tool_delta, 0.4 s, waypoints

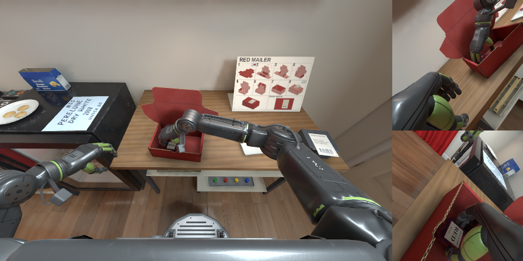R -119 539 361, 3 99 14, -99 1 14, 47, tips 15 14 124, 21 76 125, 4 76 125, -13 75 121, -27 72 109. L -324 452 226, 10 96 27, -36 29 -89, 40, tips 14 -20 124, 21 -75 125, 4 -75 125, -13 -75 122, -28 -77 109. Base. Head 0 50. Camera 1378, 0 77 64, 100 0 0

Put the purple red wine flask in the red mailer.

R500499501501500500508t499496500i500504500m500504500r500505500l500505500 L500500500500500500501t500500500i500500500m500500500r500500499l500501499 B500500500
